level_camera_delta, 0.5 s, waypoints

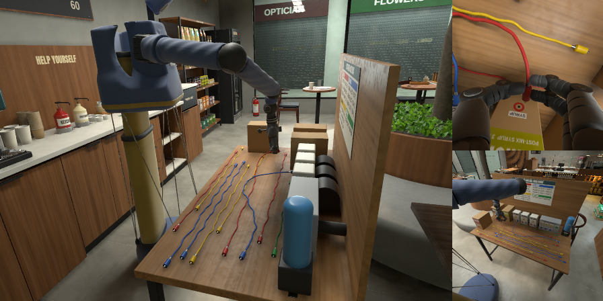R 254 558 1492, 10 99 -3, 10 2 99, 6, tips 0 -16 157, 15 12 160, -15 15 160. Base. Camera 637, -2 34 94, 100 5 0

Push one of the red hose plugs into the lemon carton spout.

R534535488500510500494t500510495i500492496m500490495 B500501500
